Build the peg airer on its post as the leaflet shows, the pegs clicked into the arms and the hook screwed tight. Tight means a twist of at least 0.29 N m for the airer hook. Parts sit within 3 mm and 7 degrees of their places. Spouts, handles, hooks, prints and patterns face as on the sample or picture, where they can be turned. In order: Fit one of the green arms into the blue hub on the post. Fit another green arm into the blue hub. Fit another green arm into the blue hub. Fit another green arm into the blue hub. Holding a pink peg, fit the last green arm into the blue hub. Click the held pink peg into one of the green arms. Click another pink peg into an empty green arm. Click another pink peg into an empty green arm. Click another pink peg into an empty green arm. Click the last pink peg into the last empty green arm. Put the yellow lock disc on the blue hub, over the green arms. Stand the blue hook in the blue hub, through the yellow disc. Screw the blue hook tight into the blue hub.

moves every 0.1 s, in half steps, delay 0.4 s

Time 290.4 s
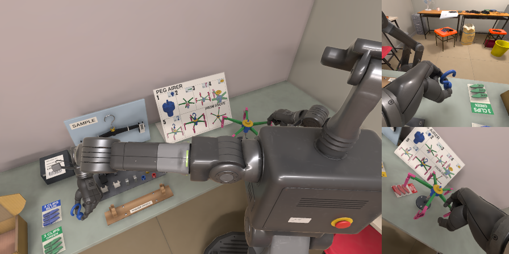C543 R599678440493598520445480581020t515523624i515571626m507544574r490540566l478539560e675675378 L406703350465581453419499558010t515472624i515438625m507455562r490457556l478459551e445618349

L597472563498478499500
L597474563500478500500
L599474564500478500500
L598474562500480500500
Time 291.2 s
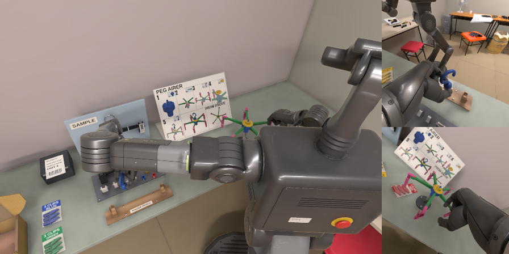C543 R599678440493598520445480581020t515523624i515571626m507544574r490540566l478539560e675675378 L441692373480581444405499532010t515471624i515438625m507455562r490457556l478459551e445614349

L598480562500482500500
L600480563500480500500
L598480562500480500500
L598480562500480500500
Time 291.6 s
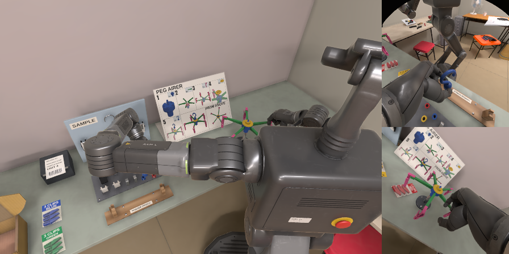C543 R599678440493598520445480581020t515523624i515571626m507544574r490540566l478539560e675675378 L460687386488581442402499519010t515471624i515438625m507455562r490457556l478459551e445621352

L598482562500482500500
L600482563500482500500
L598482562500482500500
L598482562500480500500
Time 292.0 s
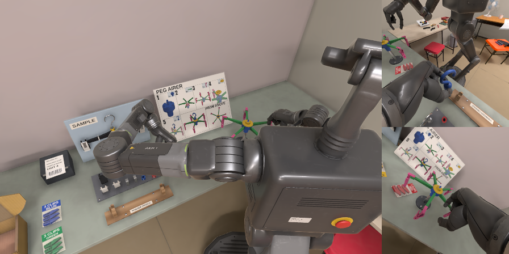C543 R599678440493598520445480581020t515523624i515571626m507544574r490540566l478539560e675675378 L481683400496580441400499505010t515471624i515438625m507455562r490457556l478459551e448632358

L598484562502480501500
L598486562501480498500
L600486563501480498500
L598486562500480500500
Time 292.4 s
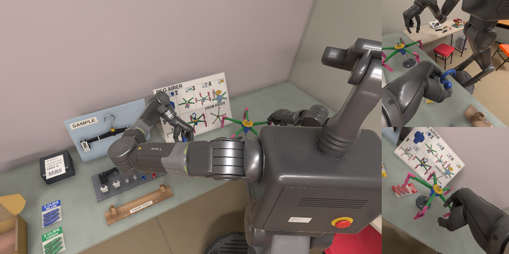C543 R599678440493598520445480581020t515523624i515571626m507544574r490540566l478539560e675675378 L500680413503580440400498493010t515471624i515438625m507455562r490457556l478459551e454641368

L601486561502480501500
L601488561502478501500
L599490560502478501500
L599490560502476501500e551506552
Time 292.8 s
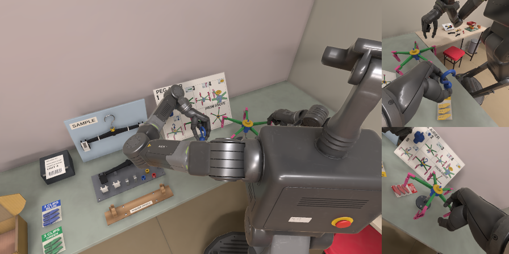C543 R599678440493598520445480581020t515523624i515571626m507544574r490540566l478539560e675675378 L517678424510580441402499482010t515471624i515438625m507455562r490457556l478459551e462648379

L598490559503476499500
L598492559501474498500
L598494559500474500500
L594498557502470501500
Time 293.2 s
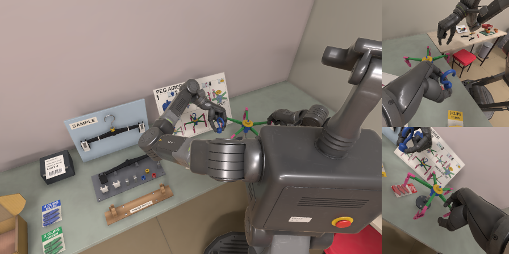C543 R599678440493598519445480581020t515523624i515571626m507544574r490540566l478539560e675675378 L539676438518580443406498466010t515471624i515438625m507455562r490457556l478459551e472652391

L592500556502468501500
L580506549502464501500
L566510541502462501500
L543514525503464499500
